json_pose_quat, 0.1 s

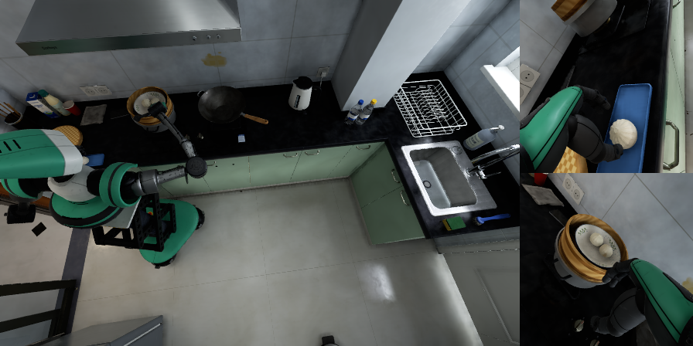R 483 -192 648, 7 5 -100, 82 57 8, 59, tips 15 10 124, 24 84 125, 6 84 125, -10 40 66, -21 39 60. L 293 383 430, 4 -2 -100, -79 61 -4, 62, tips 15 -8 124, 23 -85 126, 6 -85 125, -10 -41 66, -22 -39 60. Base. Camera -220 -804 1617, 40 3 -92, 10 -100 1
{"right": {"position": [0.483, -0.192, 0.648], "rotation": [0.018, 0.460, 0.887, 0.036], "gripper": 0.059, "thumb": [0.015, 0.010, 0.124], "index": [0.024, 0.084, 0.125], "middle": [0.006, 0.084, 0.125], "ring": [-0.010, 0.040, 0.066], "little": [-0.021, 0.039, 0.060]}, "left": {"position": [0.293, 0.383, 0.430], "rotation": [0.014, -0.441, 0.897, -0.018], "gripper": 0.062, "thumb": [0.015, -0.008, 0.124], "index": [0.023, -0.085, 0.126], "middle": [0.006, -0.085, 0.125], "ring": [-0.010, -0.041, 0.066], "little": [-0.022, -0.039, 0.060]}, "base": [0.000, 0.000, 0.000]}

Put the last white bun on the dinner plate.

{"right": {"ring": [-0.010, 0.040, 0.065]}, "left": {"position": [0.293, 0.383, 0.428], "rotation": [0.013, -0.412, 0.911, -0.019]}}
